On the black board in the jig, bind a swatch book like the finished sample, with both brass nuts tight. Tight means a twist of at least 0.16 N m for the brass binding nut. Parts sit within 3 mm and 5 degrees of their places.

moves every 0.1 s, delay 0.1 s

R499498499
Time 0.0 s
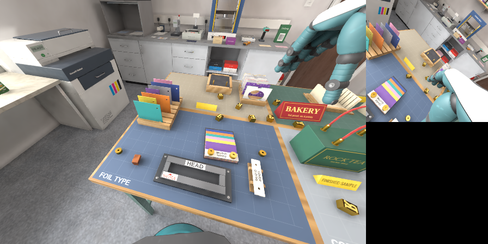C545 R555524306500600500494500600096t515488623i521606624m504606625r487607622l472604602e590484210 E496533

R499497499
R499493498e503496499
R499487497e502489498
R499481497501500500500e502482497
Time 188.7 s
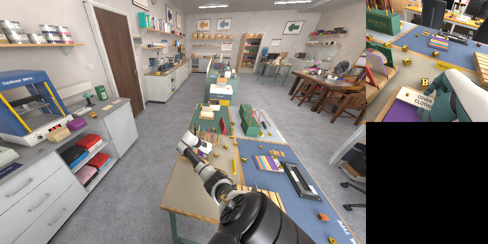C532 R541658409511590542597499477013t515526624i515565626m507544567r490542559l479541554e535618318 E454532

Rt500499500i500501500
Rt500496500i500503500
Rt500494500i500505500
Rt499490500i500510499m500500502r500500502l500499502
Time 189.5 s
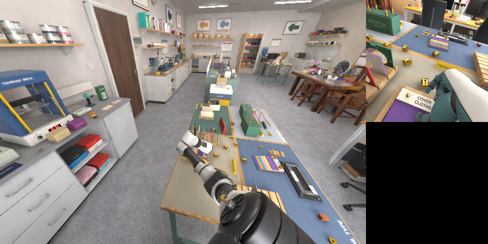C532 R541658409511590542597499477029t515515624i515576625m507544570r490542562l478539557e535618318 E454532

R500485499t500501500m500500502
R500477498t500504500i500499500r500500501l500500501
R500474498t500505500r500499501
R500473498
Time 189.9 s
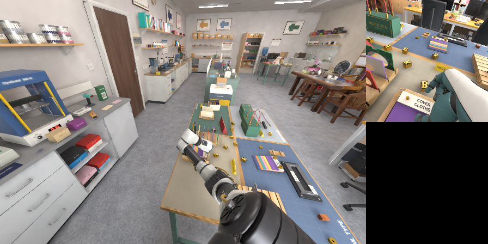C532 R541652409511590542597499477029t515516624i515576625m506543574r490542564l479538559e537617319 E454532

R500475499r500499501
R499483499r500499501
R499493499
hold
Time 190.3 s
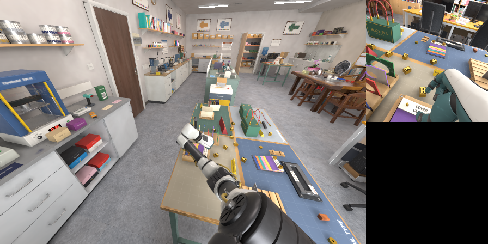C532 R541645409511590542597499477026t515518624i515575625m506543574r490540566l479538559e538615321 E454532

R500498499
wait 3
Rt500497500i500505501m500500504
Rt500488502i501511502m499504522
Rt500477501i503522501m498527543
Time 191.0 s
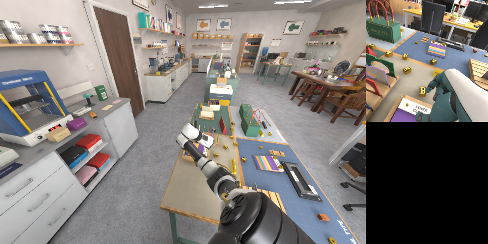C532 R541645409511590542597499477029t515517624i515578626m506543577r490540566l479538559e538615321 E454532

Rt500475498i506521499m499551543
Rt501483497i504516497m500551525
Ri505508498m502537507
hold
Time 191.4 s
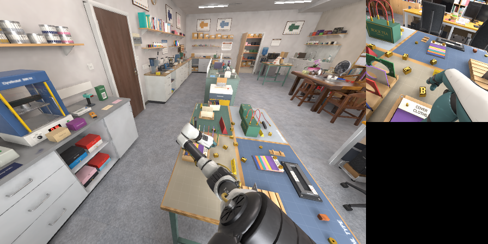C532 R541645409511590542597499477093t515490624i520601626m505595626r490540566l479538559e538615321 E454532

hold
R490492504500492500500t500505501i501494500m500494499
R478485510500483499500t499511501i501488501m500489500
R467479513500474497500t499514501i500487500m500489500
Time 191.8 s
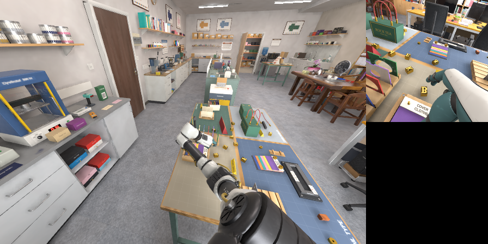C532 R537642411507590542599498487089t515494624i524597625m506599625r490540566l479538559e537615321 E454532

R462476513501470496500t500512500i500488500m500488500
R459475510501467495500t500511500i500488500m500488500
R458476506501466494500t500511500i500488500m500488500
R457480501500466493500t500512500i500489500m500488500
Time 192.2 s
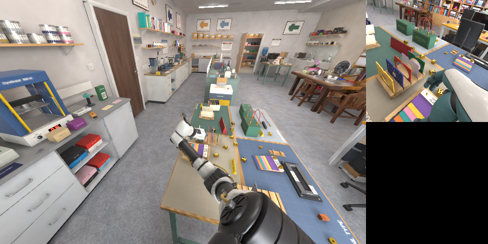C532 R523634416495590543596493526062t515508625i524583625m506586625r490540566l479538559e535617320 E454532

R457483496499467493500t500510500i500495500m500495500
R458486491498467493500t500502500i500496500m500495500
R459490486497466494500t500502500m500496500
R462495481496466494500t500503499i500497499m500497499l500501500
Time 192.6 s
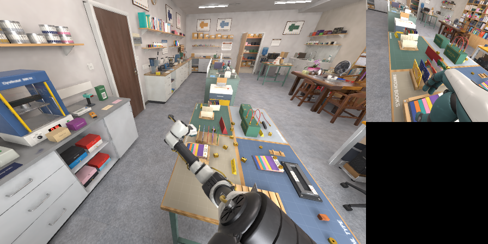C532 R505629414485592536573485567044t515517625i524575625m506576626r490540566l479538559e534619317 E454532

R465498478495467494500t501516497i499492499m500492498r500500498l500501498
R469500475493468493500t500504500i500498500m500497500r499500500l500501500
R472499473492468492500t500497501i500503501m500502501r500500501l500500501
R476498473492467491500
